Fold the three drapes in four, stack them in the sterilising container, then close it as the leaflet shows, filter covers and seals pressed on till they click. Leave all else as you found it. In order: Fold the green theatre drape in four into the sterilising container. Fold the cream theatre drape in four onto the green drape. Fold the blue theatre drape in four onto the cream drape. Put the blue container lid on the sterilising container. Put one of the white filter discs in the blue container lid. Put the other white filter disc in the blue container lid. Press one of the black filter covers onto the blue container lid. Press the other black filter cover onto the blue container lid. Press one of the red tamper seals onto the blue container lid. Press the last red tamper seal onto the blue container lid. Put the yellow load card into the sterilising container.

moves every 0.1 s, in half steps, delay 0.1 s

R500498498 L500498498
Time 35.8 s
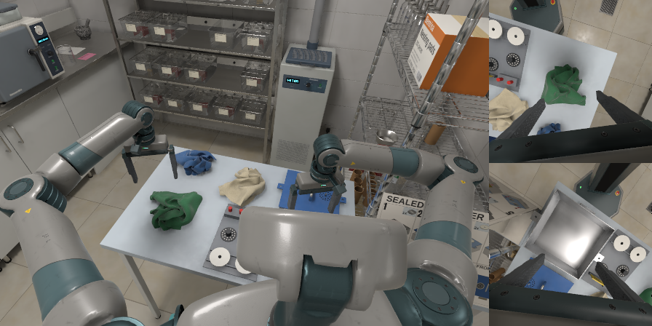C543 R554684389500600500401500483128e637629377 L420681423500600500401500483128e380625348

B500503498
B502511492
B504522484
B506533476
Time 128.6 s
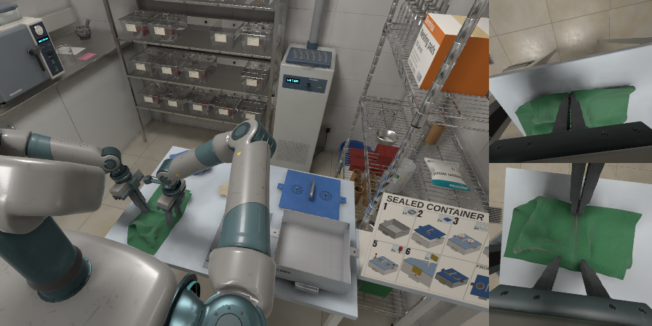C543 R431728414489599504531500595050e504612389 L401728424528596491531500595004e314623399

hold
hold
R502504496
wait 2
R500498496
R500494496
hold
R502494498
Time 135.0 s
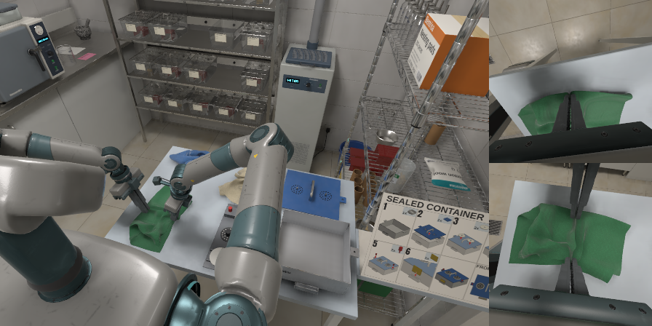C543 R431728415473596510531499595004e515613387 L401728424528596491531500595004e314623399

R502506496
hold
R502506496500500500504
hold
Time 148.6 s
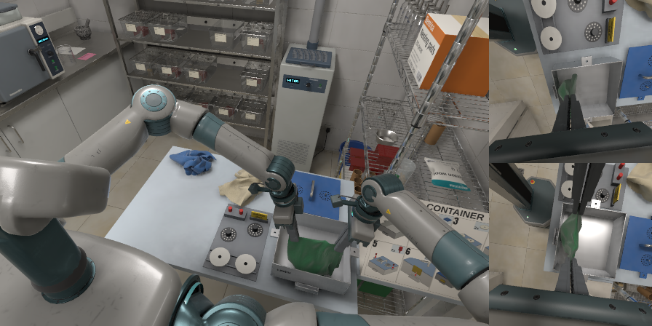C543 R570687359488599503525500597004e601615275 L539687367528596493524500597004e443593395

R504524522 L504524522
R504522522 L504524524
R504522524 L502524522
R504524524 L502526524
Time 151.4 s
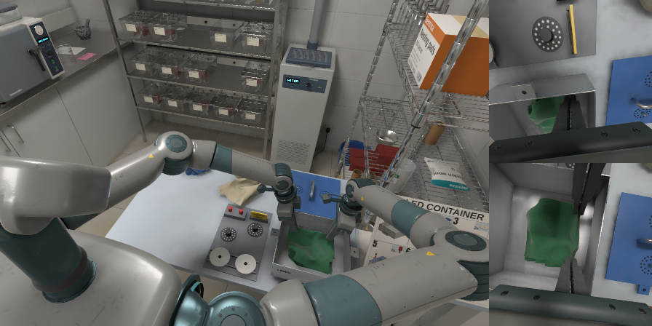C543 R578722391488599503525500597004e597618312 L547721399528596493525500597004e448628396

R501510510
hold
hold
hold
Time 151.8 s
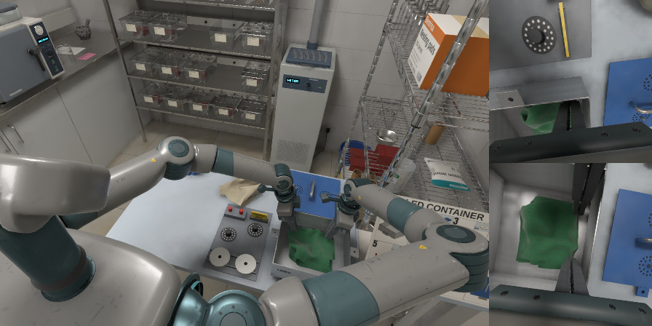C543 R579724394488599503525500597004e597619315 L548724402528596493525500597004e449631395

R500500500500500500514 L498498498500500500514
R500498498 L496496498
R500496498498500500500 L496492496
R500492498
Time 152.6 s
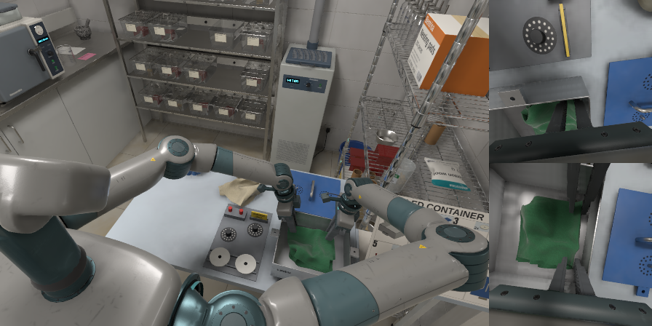C543 R579724394488599503525501597018e596619316 L548724402528596493525500597018e449631395

hold
R498482498 L498484496
R498468498 L498470496
R498456496 L498458498500498500500
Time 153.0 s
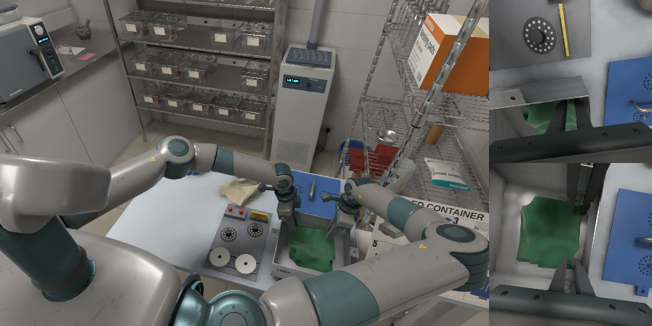C543 R579723394488599503525501597018e596619316 L548723402528596493525500597018e449630395

R496454496 L498454498
R496452496 L498452498
R496452496502498498500 L496452496
R496446496 L496446496
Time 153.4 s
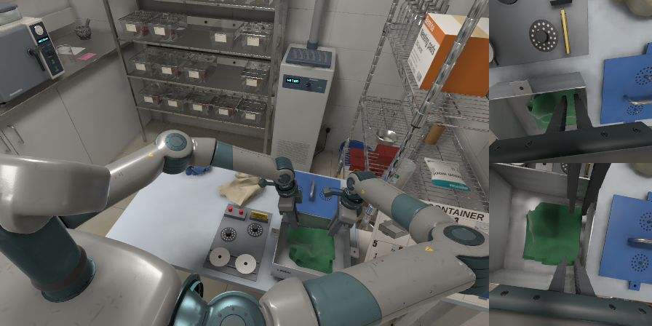C543 R579716394488599503525500597018e597617314 L548716402528596493525500597018e448626396

R495438494e501490494 L493438495e496462504
R493432495500500500500e501478488 L493432493e496460504
R493430493 L493430493e496454500
R493428493 L493430493
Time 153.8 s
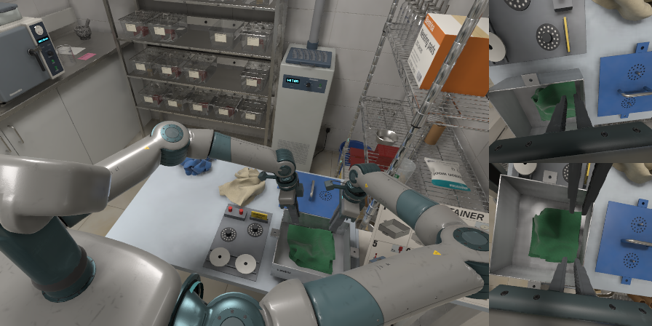C543 R579707393489599503525499597018e598614311 L548707401528596493525500597018e447620397

R493432495 L493434495
R495450494 L496450496
L496470496
hold
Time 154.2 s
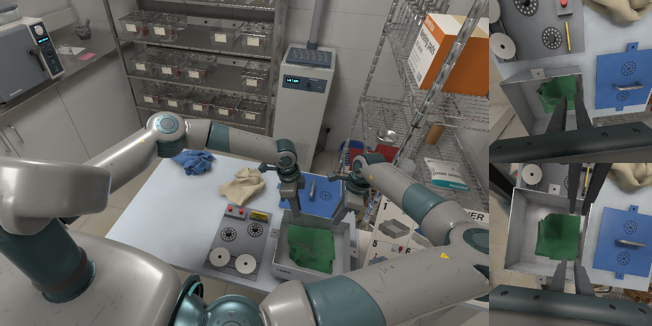C543 R578698393489599503525500597018e598610308 L547698401528596493525500597018e445613398

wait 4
L496498498
hold
hold
R481482494500500496500 L467482507498496502500
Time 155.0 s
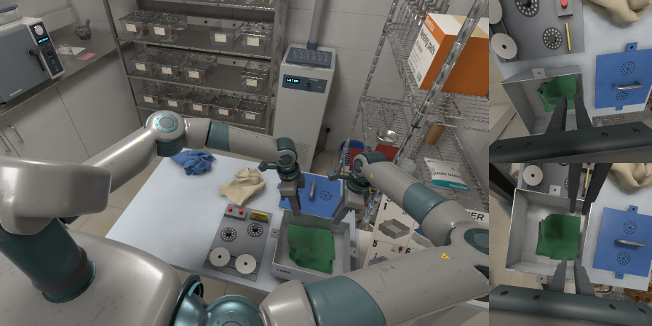C543 R578697392489599503525500597018e598610308 L547697400528596493525500597018e445612398

R465466487499500494500 L437466514499490506500
R450450483497500490500 L412450523499486508500e443444534
R446446481497500490500 L404446521499486510500e439438530
R444444481497500490500 L402444522499486512500e438440526
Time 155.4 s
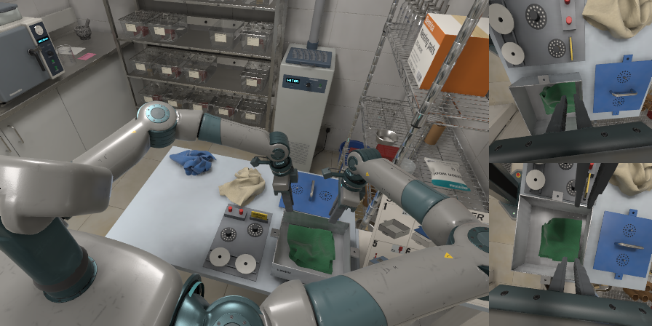C543 R573692391492600502525500597018e598608307 L538692403525596494520501598018e439607401

R446448479497502490500 L404446521499486512500e440446524
R448446479497502490500 L404446523499486512500e438450522
R448450479497500490500 L402450524499484512500e439448518
R448462483 L396464528499484512500e430460521
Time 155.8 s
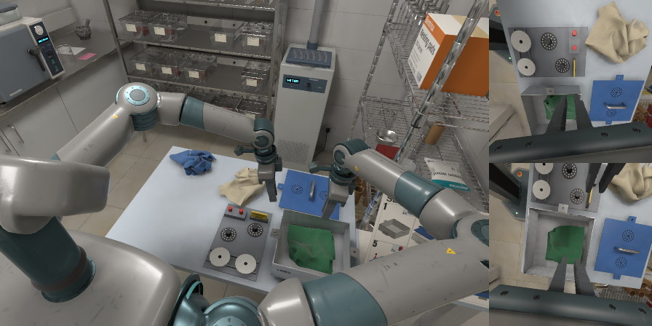C543 R566685388497600501525500597018e597603308 L525685406521598495513502599018e428597406

R450476487498500496500 L390478531499482510500e428464521
R455490488 L387490535499482510500e424474523
R459496490 L385496537499482510500e422478522
R459498490 L385498537501482510500e422480520
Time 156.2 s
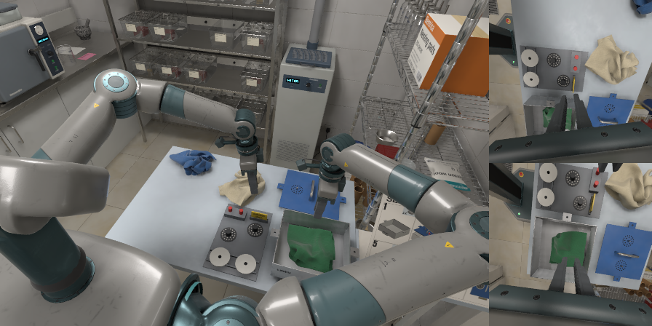C543 R558680386500600500525500597018e596600310 L506680412515599497502503600018e416589409

R459498490 L383498538501482510500e421480516
R459498490 L383498536501482510500e423482514
R459498490 L383498538501482510500e423484512
R459498490 L385498535499482510500e423486510
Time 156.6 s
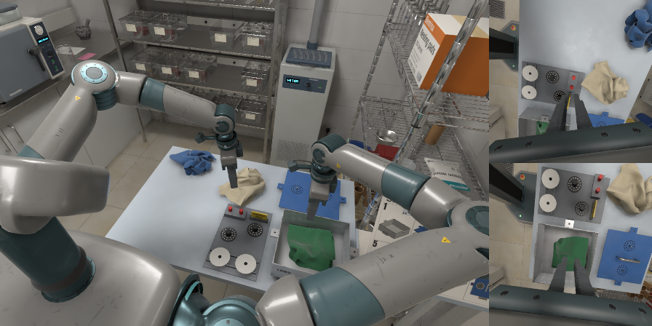C543 R552680385500600500525500597018e595599312 L488680418510599498492502600018e402585412

R459498490 L383500538499484510500e424488507
R457498490 L385498537501482510500
R457496490e490488521 L383498538501482510500
R457496490e490488521 L385498535501482510500
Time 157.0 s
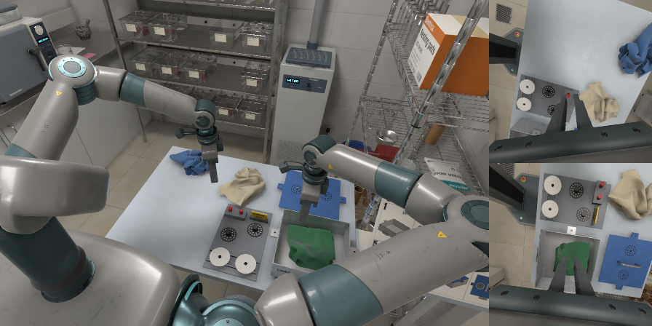C543 R545680383500600500525500597018e594598314 L470680424505600499482502598018e389582413

R461496490e490488521 L389498535501484510500
R471498491 L418498524501488508500
hold
hold
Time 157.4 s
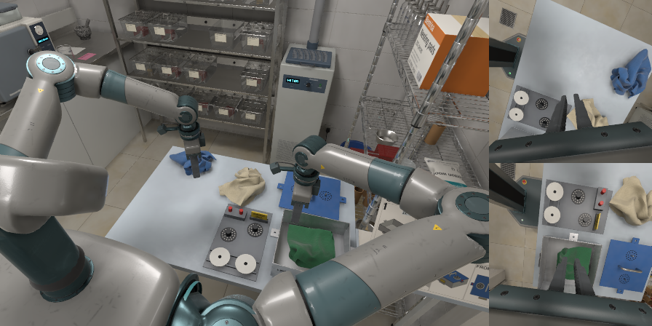C543 R540680382500600500525500597018e593596317 L456680429501600500474500597018e377581413

hold
R498498498 L498498498500500500500
hold
hold
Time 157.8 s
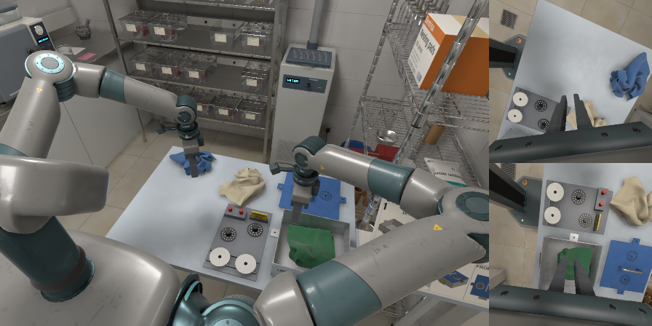C543 R540680382500600500525500597018e593596317 L454680430500600500473500596018e376580413

hold
R496498500
R496498500
hold
hold
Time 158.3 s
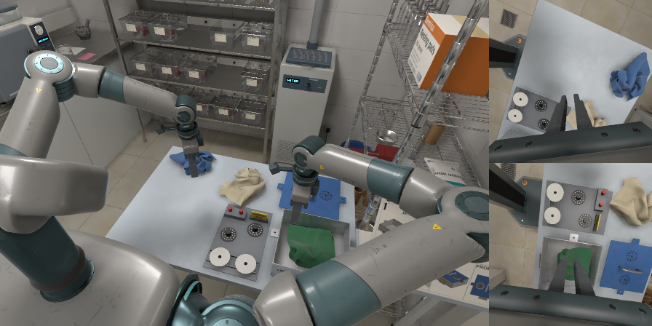C543 R539680382500600500525500597018e593596317 L454680430500600500473500596018e376580413

R521512484500500500518
R547526469
R568540457
R578544452
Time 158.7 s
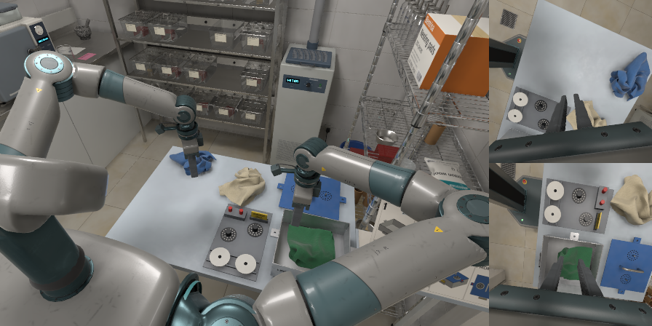C543 R542682381500600500525500597036e594598315 L453680430500600500473500596018e376580413

R580546452
R578546452500500498500e521536428
R578546454
R578544454
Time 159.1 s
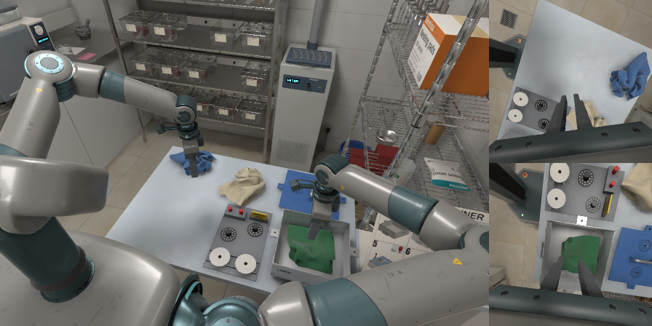C543 R555689373499600500525500597036e599605302 L454680430500600500473500596018e376580413

R578544454
R576548454
R555560467
R530574479
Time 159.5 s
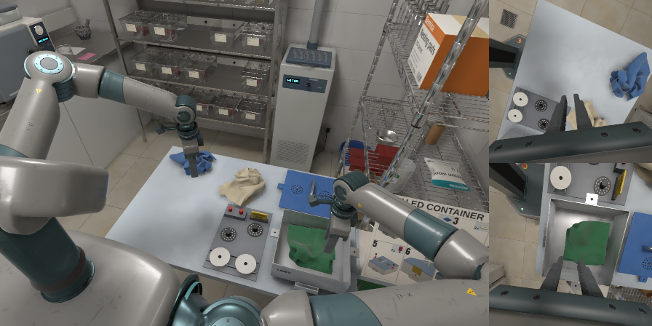C543 R568697367500600500525500597036e601612290 L454680430500600500473500596018e376581413

R509584491
R500584498
R498562498
hold
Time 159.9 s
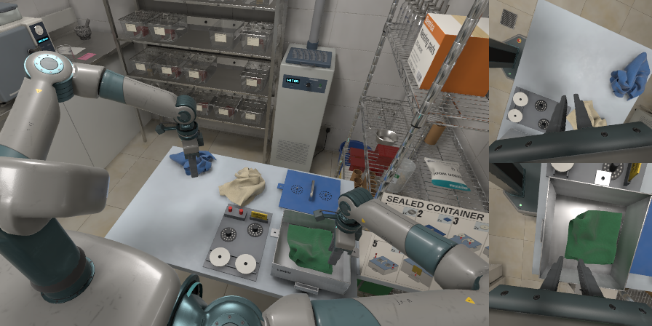C543 R572710364500600500525500597036e601616289 L454680430500600500473500596018e376581413

hold
R498500498502500500500
hold
hold
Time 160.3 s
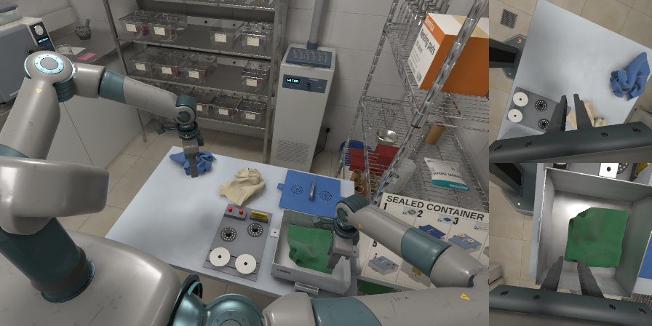C543 R572714364500600500525500597036e601617290 L454680430500600500473500596018e376581413

R498534496504500498496
R499564492508500497500
R499564490e502532502
R499540494
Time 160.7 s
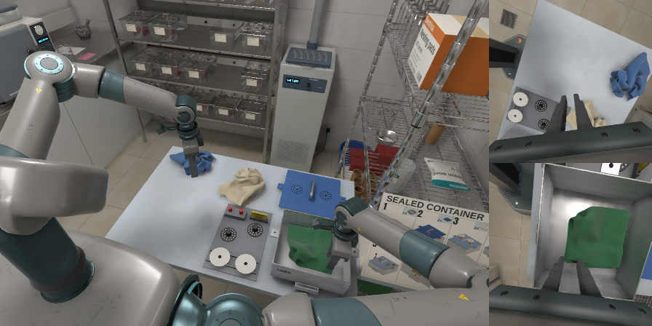C543 R572717364501600501525499597032e601619290 L454680430500600500473500596018e376581413

hold
hold
hold
hold
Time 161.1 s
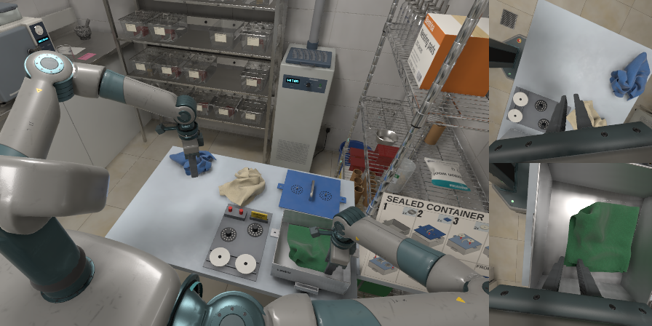C543 R572724363501600503525496597032e602622289 L454680430500600500473500596018e376580413

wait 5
R500498498
hold
hold
hold
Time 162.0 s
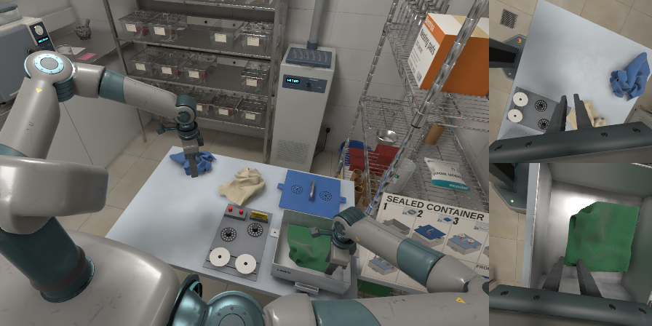C543 R572724363501600504525496597032e602622289 L454680430500600500473500596018e376580413

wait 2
R498500500
R498502500
R498504500
R498504498
R498504498
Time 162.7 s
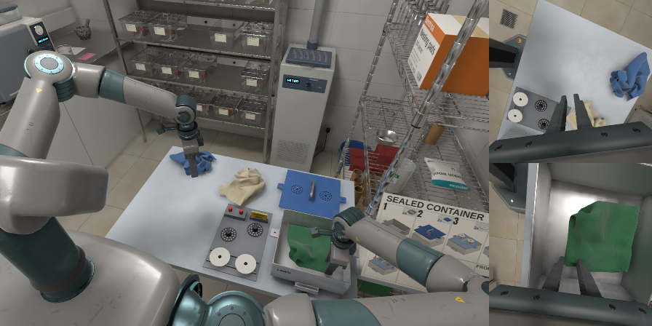C543 R572724363501600503525496597032e602622289 L454680430500600500473500596018e376580413

R498506498
R498506498
R496506498
R496504498
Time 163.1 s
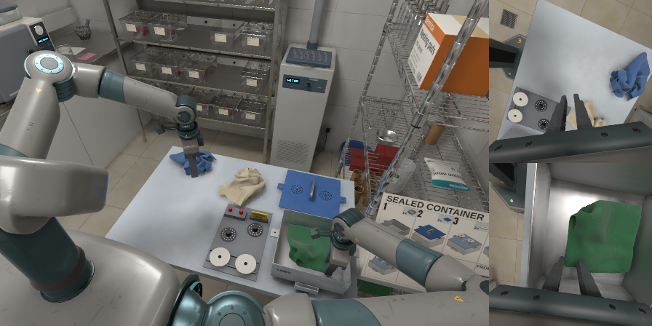C543 R572726363501600503525496597032e602622290 L454680430500600500473500596018e376580413

R498504498
R498504498
R498506498
R498506500
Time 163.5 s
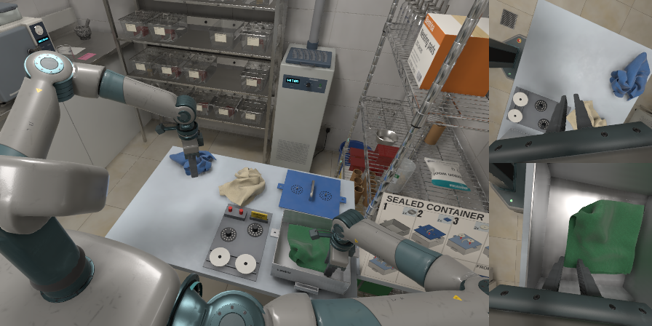C543 R572727363501600503525496597032e601623290 L454680430500600500473500596018e376580413

hold
R498504498
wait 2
R498504498500500500493
hold
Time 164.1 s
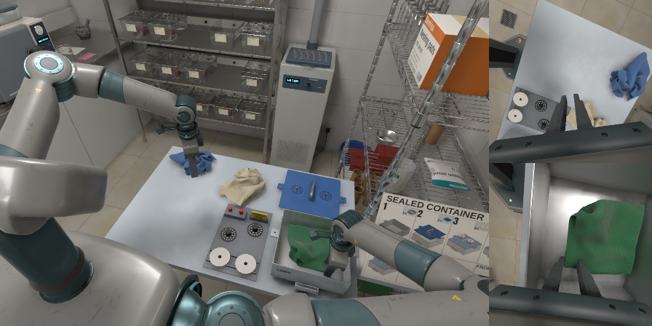C543 R572727363501600504525496597032e601623290 L454680430500600500473500596018e376581413

hold
R498502498500498500493
hold
R498504496498500500493
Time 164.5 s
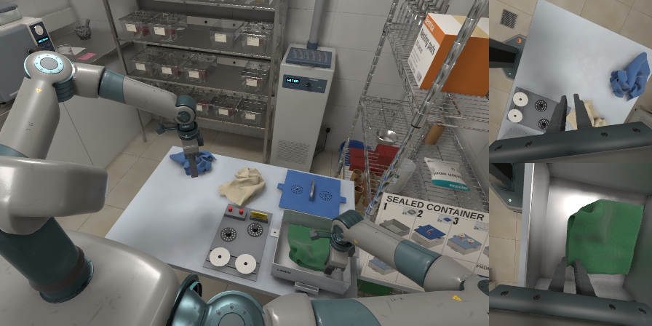C543 R572727364501600504525495597019e601623290 L454680430500600500473500596018e376581413

hold
R498504496498500500496
hold
R498504496500500500497
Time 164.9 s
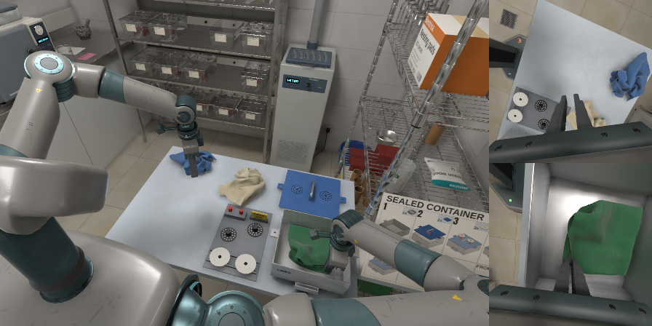C543 R572727364501600504525496597006e601623290 L454680430500600500473500596018e376581413

hold
hold
hold
R498504496498500500497
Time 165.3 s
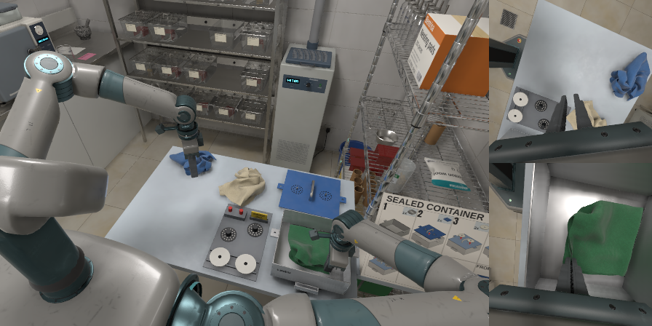C543 R572727364501600504525495597003e601623290 L454680430500600500473500596018e376581413

hold
hold
R500504496500500498504
hold
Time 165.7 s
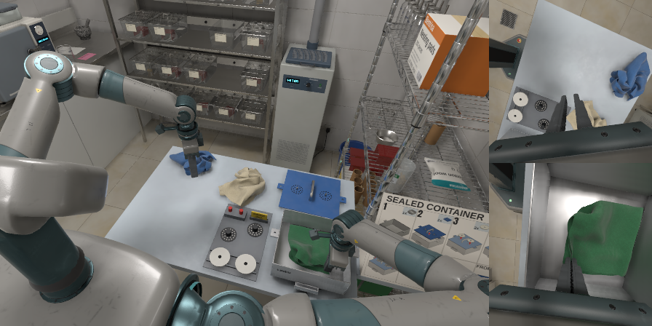C543 R572727364501600504525496597002e601623290 L454680430500600500473500596018e376581413

hold
hold
R498504496498500500500
hold
hold
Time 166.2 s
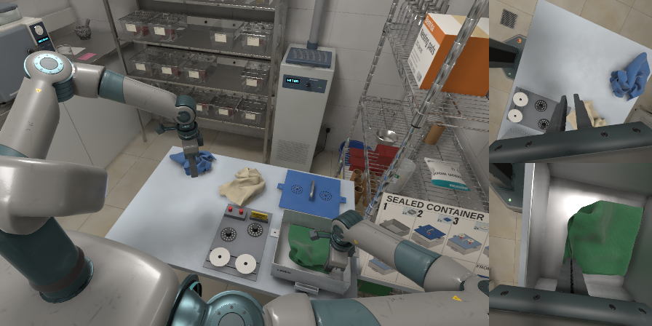C543 R572727364501600504525495597002e601623290 L454680430500600500473500596018e376581413

hold
R496490500 L488494501500502500540
R496476502 L480488504500504500540
R493462507 L473484507500506500534
R493452509 L468482505500506500500
